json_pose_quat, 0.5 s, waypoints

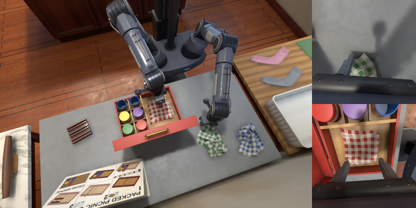R 430 -241 947, 0 7 -100, -100 0 0, 71. L 610 -6 832, 0 0 -100, 5 100 0, 50. Base. Camera 758 -345 1730, -36 10 -93, 30 95 -2
{"right": {"position": [0.430, -0.241, 0.947], "rotation": [0.027, -0.707, 0.707, 0.024], "gripper": 0.071}, "left": {"position": [0.610, -0.006, 0.832], "rotation": [0.001, 0.025, 1.000, -0.001], "gripper": 0.050}, "base": [0.000, 0.000, 0.000]}

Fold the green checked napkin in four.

{"left": {"position": [0.610, -0.007, 0.812]}}
